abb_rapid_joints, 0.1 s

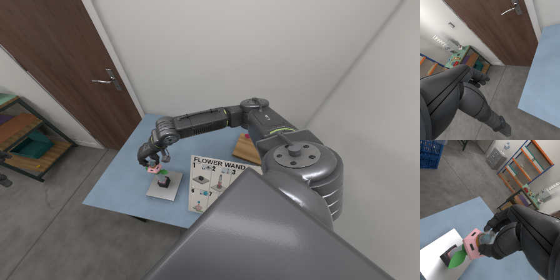R joints 57 48 -74 116 55 -53 18, 471 -80 240, 3 2 -100, 64 77 3, 24, tips 12 21 105, 20 57 105, 4 58 106, -9 36 47, -18 35 43. L joints 115 49 -110 105 73 -65 61, 575 198 425, 0 0 -100, -100 0 0, 81, tips 13 10 103, 18 -89 104, 3 -90 105, -11 -90 102, -24 -88 86. Torso joints 837. Base. Head -44 51. Camera 109 -53 741, 44 -44 -78, -70 -72 0
T_ROB_R: MoveAbsJ [57.1,48.1,-74.3,116.3,54.7,-53.4,18.3], vmax, fine, tool0;
T_ROB_R: g_MoveTo 23.7;
T_ROB_R: Set_thumb [12.1,21.0,104.8];
T_ROB_R: Set_index [19.8,56.6,105.3];
T_ROB_R: Set_middle [3.7,57.9,105.5];
T_ROB_R: Set_ring [-8.9,35.9,46.8];
T_ROB_R: Set_little [-18.3,34.8,42.6];
T_ROB_L: MoveAbsJ [114.5,49.0,-109.8,105.2,73.0,-64.5,61.5], vmax, fine, tool0;
T_ROB_L: g_MoveTo 80.6;
T_ROB_L: Set_thumb [12.7,10.4,103.3];
T_ROB_L: Set_index [17.7,-89.1,104.2];
T_ROB_L: Set_middle [3.4,-89.6,105.2];
T_ROB_L: Set_ring [-10.5,-90.1,102.1];
T_ROB_L: Set_little [-23.7,-87.9,85.7];
Set_torso [837.4];
Set_base [0.0,0.0,0.0];
Set_head [-44.3,51.4];

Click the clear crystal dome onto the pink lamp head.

T_ROB_R: MoveAbsJ [58.6,48.7,-73.2,117.8,56.5,-55.0,18.9], vmax, fine, tool0;
T_ROB_R: g_MoveTo 25.7;
T_ROB_R: Set_thumb [12.1,20.6,104.8];
T_ROB_R: Set_index [19.7,58.0,105.3];
T_ROB_R: Set_middle [3.7,59.3,105.5];
T_ROB_R: Set_ring [-9.1,36.1,46.5];
T_ROB_R: Set_little [-18.0,34.8,42.7];
